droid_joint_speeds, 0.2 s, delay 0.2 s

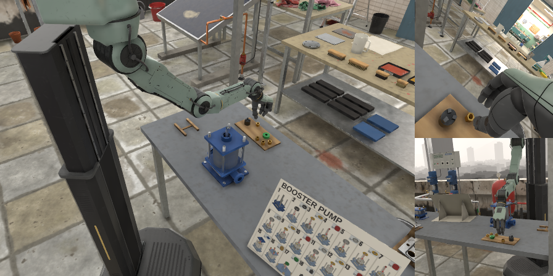R joints -47 36 49 0 -49 1, 570 544 89, 0 0 -100, 69 72 0, 30, tips 20 32 149, 31 81 150, 8 81 150, -14 49 80. Torso joints 822. Base. Camera 381 -787 1049, -5 76 -65, 100 7 0

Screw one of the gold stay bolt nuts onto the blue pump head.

[0.01, 0.20, -0.77, 0.04, 0.57, -0.07, 0.74, 0.000, 0.000, 0.000, 0.000, 0.000, 0.000, 0.000, 0.000, 0.000, 0.000, 0.000, 0.000, 0.000, 0.000, 0.000, 0.00]
